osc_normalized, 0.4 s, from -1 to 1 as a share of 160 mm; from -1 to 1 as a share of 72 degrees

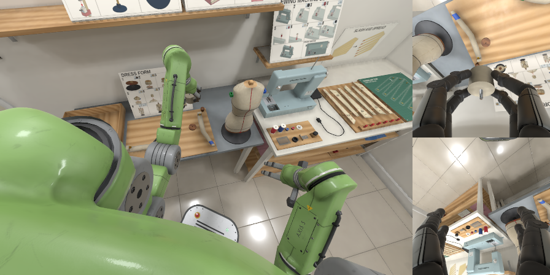R 372 -181 1028, 38 0 -93, 0 100 0, 126, tips 18 -74 147, 18 74 147, -18 74 147, -18 -74 147. L 557 314 1088, 37 10 -92, -29 96 -1, 33, tips 19 24 146, 18 -25 146, -18 -23 146, -18 23 146. Base. Camera 95 28 1588, 48 21 -85, 40 -92 0

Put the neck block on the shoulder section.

[0.000, 0.000, 0.000, 0.000, 0.000, 0.000, -1.00, 0.000, 0.000, 0.000, 0.000, 0.000, 0.000, 0.000, 0.000, 0.000, 0.000, 0.000, 0.000, 0.243, -0.437, 0.357, 0.028, 0.004, -0.184, 0.71, 0.000, 0.000, 0.000, 0.000, 0.000, 0.000, 0.000, 0.000, 0.000, 0.000, 0.000, 0.000, 0.000, 0.000, 0.000]
